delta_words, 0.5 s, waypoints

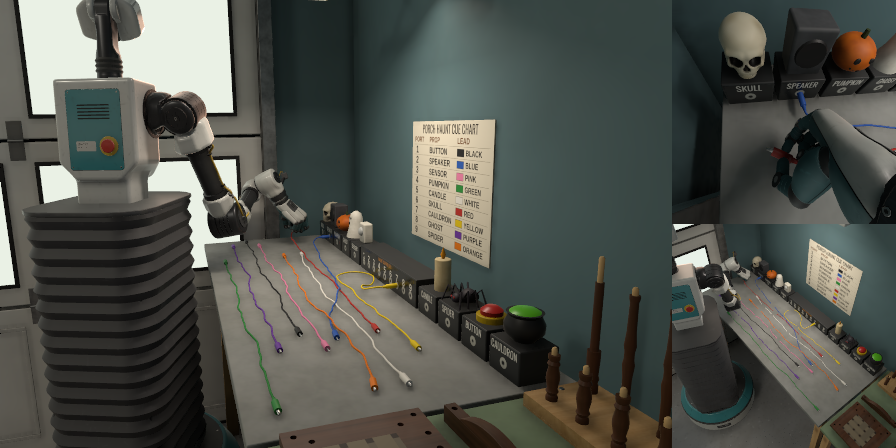R -157 382 1823, -13 90 42, 94 25 -23, 1, tips 17 35 105, 19 57 108, 7 45 63, -10 42 56, -22 41 51. Base. Camera 419, 0 19 98, 100 2 0

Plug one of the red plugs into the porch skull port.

R right 5 down 3 away 17 tipaway 3 cw 21 tipleft 8 close 1t501504499i501496498m500500500r500500500l500500500 B500500500
